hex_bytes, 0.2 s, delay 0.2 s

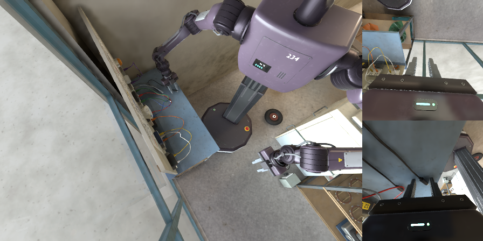R -94 1110 605, 29 88 -39, 81 0 59, 35. L 326 842 51, -26 96 -13, 46 0 -89, 30. Base. Camera 1125, -4 95 32, 100 4 0

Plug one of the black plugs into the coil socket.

800800800800800800FFE800800800800800800BA9800800800
